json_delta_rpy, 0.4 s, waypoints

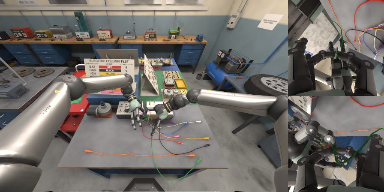R 459 -10 170, -18 82 -55, -70 -50 -51, 6, tips 0 -15 129, 23 90 140, 0 8 131, -23 90 139. L 458 -3 161, -71 -50 -50, 71 -50 -50, 4, tips 0 12 128, 23 -77 145, 0 -9 130, -23 -77 145. Base. Head 0 44. Camera 139 -1 688, 72 0 -70, 0 -100 0

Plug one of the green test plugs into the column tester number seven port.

{"right": {"position": {"x": 0.0, "y": 0.2, "z": 0.0}, "rotation": {"roll": 0.1, "pitch": -0.1, "yaw": 0.0}, "grip": 0.00, "thumb": {"thumb_x": 0.0, "thumb_y": 19.0, "thumb_z": -13.0}, "index": {"index_x": 0.0, "index_y": -3.0, "index_z": 2.0}, "middle": {"middle_x": 0.0, "middle_y": -28.2, "middle_z": -23.3}, "ring": {"ring_x": 0.0, "ring_y": -8.3, "ring_z": 4.2}}, "left": {"position": {"x": 0.0, "y": -0.3, "z": 0.1}, "rotation": {"roll": 0.0, "pitch": 0.1, "yaw": 0.1}, "grip": 0.00, "thumb": {"thumb_x": 0.0, "thumb_y": -7.0, "thumb_z": -4.0}, "index": {"index_x": 0.0, "index_y": 0.1, "index_z": 0.1}, "middle": {"middle_x": 0.0, "middle_y": 12.0, "middle_z": -6.0}}, "base": {"forward": -0.1, "left": 0.1, "turn_left": 0.0}, "head": {"pan": -0.1, "tilt": 0.0}}
